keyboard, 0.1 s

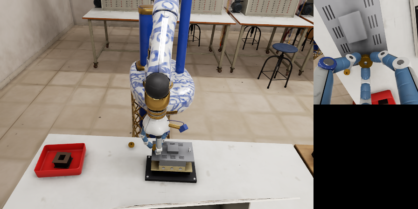R 12 575 534, 0 100 1, -74 1 -67, 20, tips 0 -18 146, 16 8 146, -15 8 146. Base. Camera 703, 2 59 81, 100 -3 0

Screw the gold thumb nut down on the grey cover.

> e13 x15
